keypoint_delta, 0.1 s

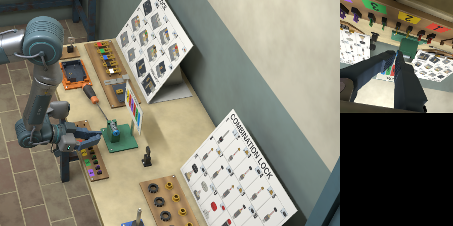R -75 1440 1334, 87 34 36, -37 -3 93, 4. Camera 1515, 8 69 71, 99 -12 0

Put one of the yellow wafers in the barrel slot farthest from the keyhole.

R491529486504482502507483494
